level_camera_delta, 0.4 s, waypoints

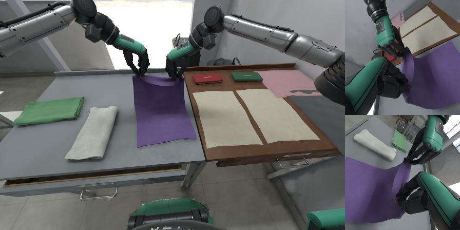R 17 291 437, -4 100 -1, -99 -3 13, 0, tips 10 38 124, 22 52 126, 4 55 125, -13 48 122, -28 49 110. L -120 267 427, 4 100 1, -95 4 -31, 0, tips 13 -36 125, 20 -52 126, 4 -50 125, -12 -47 122, -28 -49 109. Base. Head -5 42. Camera 1265, 1 77 63, 100 -1 0

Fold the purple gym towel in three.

R496537540500502500499t508529487i498482492m501491496r500499500l500500500 L496538540500497500500t506468486i499519492m501508496r500499500l500500500 E500501
